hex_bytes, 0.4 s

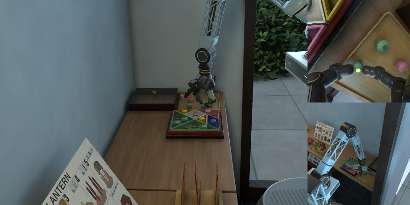R 215 724 1739, -4 100 8, -49 -9 87, 18, tips 0 -24 158, 30 123 159, 0 18 160, -30 122 159. Base. Camera 1551, -2 37 93, 100 6 0

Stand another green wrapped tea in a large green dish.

80C80C73B800800800FA18008167FF8007BC82F8007F0808800791854800800800
